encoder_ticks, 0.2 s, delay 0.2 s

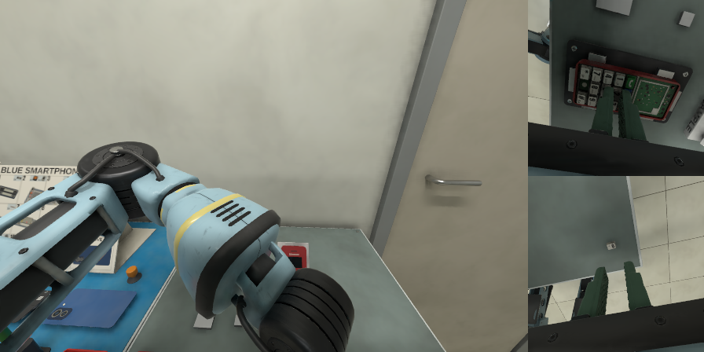R joints 145 58 -101 133 103 -87 55, 383 -231 90, 0 0 -100, 33 -94 0, 22. L joints 142 18 -103 127 -80 74 34, 342 35 41, 0 0 -100, 95 32 0, 8. Torso joints 305. Base. Head 22 22. Camera 231 35 441, 86 35 -38, 37 -93 0
3701,2706,894,3564,3222,1054,2669,22,3659,2256,872,3493,1133,2888,2437,8,305,0,0,2048,2298,2299

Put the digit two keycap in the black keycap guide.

3701,2706,894,3564,3222,1054,2669,22,3658,2257,871,3494,1132,2888,2438,23,305,0,0,2048,2298,2299
